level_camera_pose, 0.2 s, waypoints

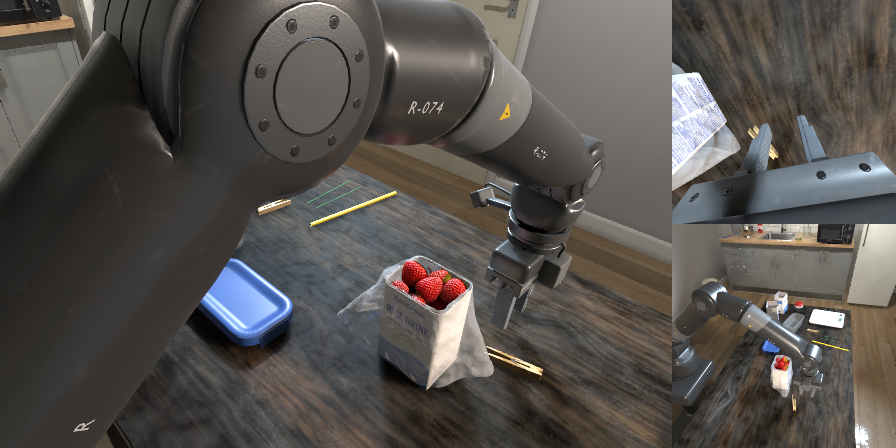R 245 442 438, 0 100 0, 73 0 68, 38. Camera 483, 1 57 82, 100 -2 0
R561611360500600500573500568038

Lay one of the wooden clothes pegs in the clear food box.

R557611346500600500550500587027
